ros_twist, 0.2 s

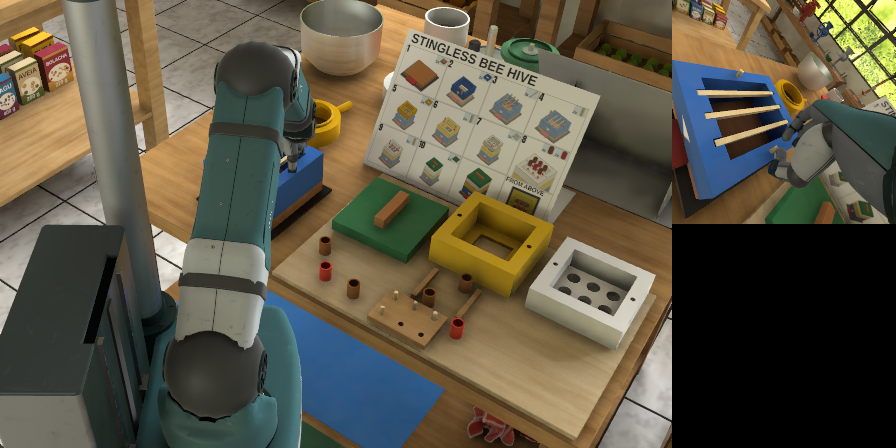R 140 666 118, 2 3 -100, 11 99 3, 7, tips 18 31 106, 18 63 108, 6 43 74. Base. Camera 157 -578 1053, 4 75 -66, 100 -2 4

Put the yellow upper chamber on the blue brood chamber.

twist: {linear: {x: -0.002, y: -0.004, z: 0.064}, angular: {x: 0.00, y: 0.00, z: 0.00}}
gripper: {position: 0.007}
thumb: {thumb_x: 0.000, thumb_y: 0.000, thumb_z: 0.000}
index: {index_x: 0.000, index_y: 0.000, index_z: 0.000}
middle: {middle_x: 0.000, middle_y: 0.000, middle_z: 0.000}
cmd_vel: {linear: {x: 0.000, y: 0.000}, angular: {z: 0.00}}
